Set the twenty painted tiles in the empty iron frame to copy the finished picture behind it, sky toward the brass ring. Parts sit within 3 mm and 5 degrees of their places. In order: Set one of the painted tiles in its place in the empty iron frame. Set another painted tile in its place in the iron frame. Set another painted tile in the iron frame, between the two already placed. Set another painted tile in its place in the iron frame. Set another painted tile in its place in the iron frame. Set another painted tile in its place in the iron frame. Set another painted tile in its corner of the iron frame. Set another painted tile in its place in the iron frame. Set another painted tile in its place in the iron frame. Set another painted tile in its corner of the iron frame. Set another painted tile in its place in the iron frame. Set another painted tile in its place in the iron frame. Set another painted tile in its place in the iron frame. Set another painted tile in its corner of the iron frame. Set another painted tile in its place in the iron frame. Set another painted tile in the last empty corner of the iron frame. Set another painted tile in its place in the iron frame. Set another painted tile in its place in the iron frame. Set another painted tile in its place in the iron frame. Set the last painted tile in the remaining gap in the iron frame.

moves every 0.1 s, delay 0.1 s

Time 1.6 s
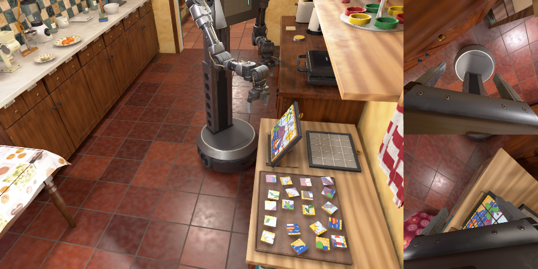C538 R563728579500600500583500555110e517681642 L594741691500600500417500445110e592698768

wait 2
R501498498498498500500
R502496494496495501500
R504493489493492501500
R506489483490489502500
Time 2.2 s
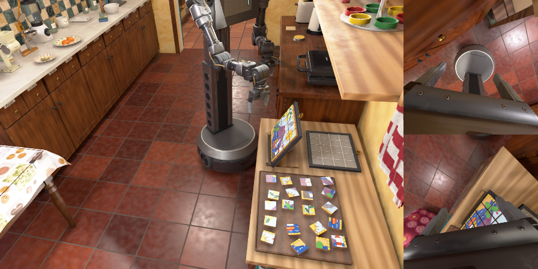C538 R564727577499600495580504560110e516681640 L594741691500600500417500445110e592698768

R508485478487486503500
R509480473483483503500
R509474468480480504500
R509469466478477504500
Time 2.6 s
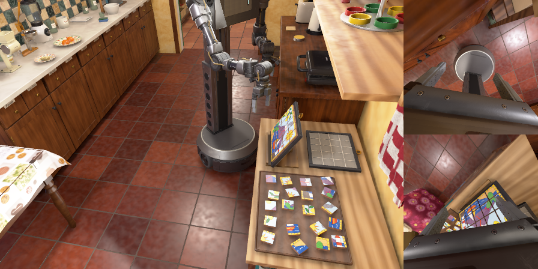C538 R567720567498597474565521573110e513679635 L594741691500600500417500445110e592698768

R510465466476475505500
R512464469475472507500
R513467476475469509500e471484470
R513472484476466511500e468481469
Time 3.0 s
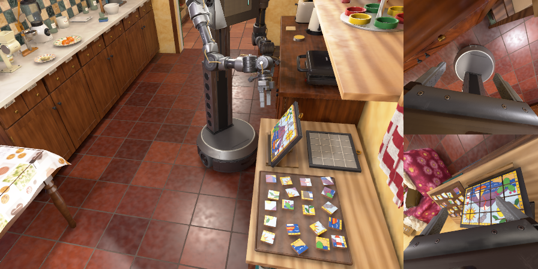C538 R571706555503584445534551579110e504674625 L594741691500600500417500445110e592698768

R510482494479463513500e465480470
R505493503482461516500e462478471
R495505510485460519500e459475472
R479515514489461522500e453470472
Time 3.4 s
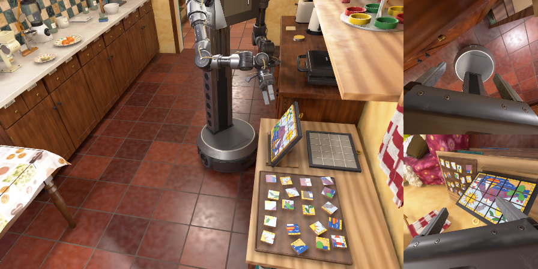C538 R573702555518570431483571568110e489666614 L594741691500600500417500445110e592698768

R459521511493464523500e447463472
R439521503498471521500e443456474
R421519498503478520500e439453479
R405517498508484519500e438450486
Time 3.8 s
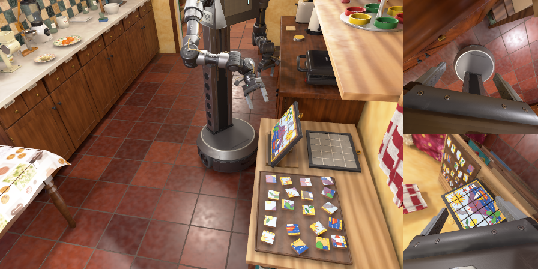C538 R553710558525573437439563548110e468650605 L594741691500600500417500445110e592698768

R392516503511489520500e437448492
R382514510514494520500e437449500
R375508515516500518500e438450508
R376497516517507515500e440450514
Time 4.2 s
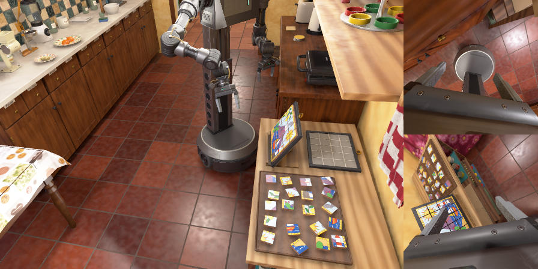C538 R510716562511587452421537549110e444631605 L594741691500600500417500445110e592698768

R381484513515514510500e444450520
R392473511512520506500e447456526
R401469513510524502500e450462532
R411469518509526500500e453469536
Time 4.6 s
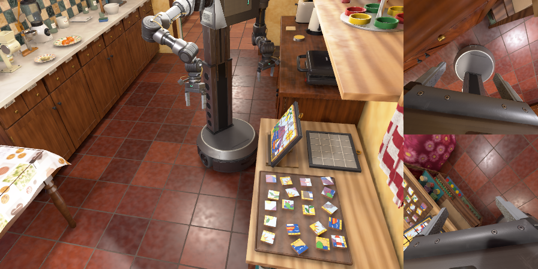C538 R464706569493595469435519574110e423614615 L594741691500600500417500445110e592698768

R420473525509526498500e457474540
R431478532509525497500e461480541
R440483537509524495500e465485542 Le500500500
R451487539508523495500e470491541
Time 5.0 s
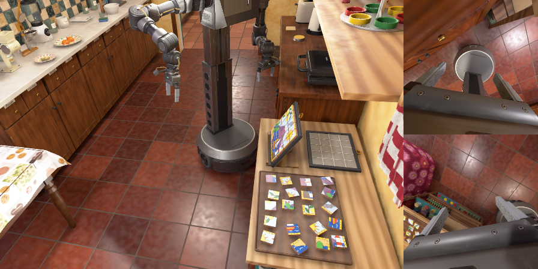C538 R440699581490598482460513591110e407606631 L594741691500600500417500445110e592698768

R460491539508521494500e474495538
R467495539508519495500e479499536 Le500501500
R475497535507516495500e483502532
R482498531506514495500e487503527
